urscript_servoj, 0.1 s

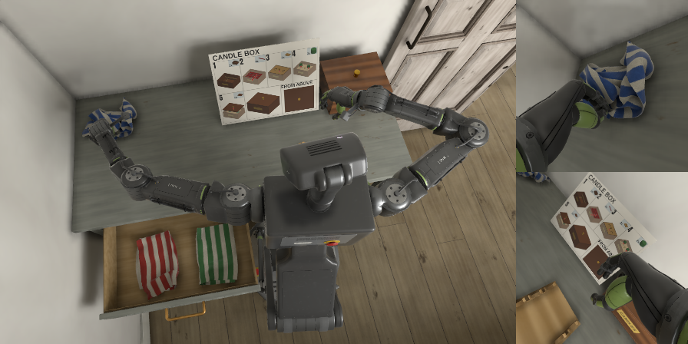R joints 95 59 -83 129 76 -61 43, 415 -113 1011, 2 13 -99, 82 57 9, 40, tips 15 19 124, 24 74 125, 6 74 125, -10 40 66, -21 39 59. L joints 70 76 -86 42 94 -39 7, 446 755 839, 0 -1 -100, -78 -63 0, 0, tips 16 -48 121, 23 -54 125, 7 -51 123, -10 -43 56, -22 -42 51. Torso joints 379. Base. Camera -220 157 2052, 37 0 -93, -4 -100 -2
servoj([1.6525, 1.0275, -1.4445, 2.2558, 1.3336, -1.0563, 0.7482]) # right
rq_move(149) # right
set_thumb([0.015, 0.019, 0.124]) # right
set_index([0.024, 0.074, 0.125]) # right
set_middle([0.006, 0.074, 0.125]) # right
set_ring([-0.010, 0.040, 0.066]) # right
set_little([-0.021, 0.039, 0.059]) # right
servoj([1.2149, 1.3228, -1.4934, 0.7368, 1.6472, -0.6862, 0.1142]) # left
rq_move(255) # left
set_thumb([0.016, -0.048, 0.121]) # left
set_index([0.023, -0.054, 0.125]) # left
set_middle([0.007, -0.051, 0.123]) # left
set_ring([-0.010, -0.043, 0.056]) # left
set_little([-0.022, -0.042, 0.051]) # left
set_torso([0.379])
set_base([0.000, 0.000, 0.0000])

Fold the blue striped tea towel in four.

servoj([1.6524, 1.0305, -1.4442, 2.2575, 1.3340, -1.0553, 0.7473]) # right
set_index([0.024, 0.075, 0.125]) # right
set_middle([0.006, 0.075, 0.125]) # right
set_ring([-0.010, 0.040, 0.067]) # right
set_little([-0.021, 0.040, 0.059]) # right
servoj([1.2527, 1.3965, -1.4993, 0.8744, 1.5576, -0.7160, 0.2161]) # left
set_thumb([0.017, -0.063, 0.114]) # left
set_index([0.021, -0.044, 0.121]) # left
set_middle([0.006, -0.043, 0.119]) # left
set_ring([-0.011, -0.042, 0.056]) # left
set_little([-0.021, -0.042, 0.051]) # left
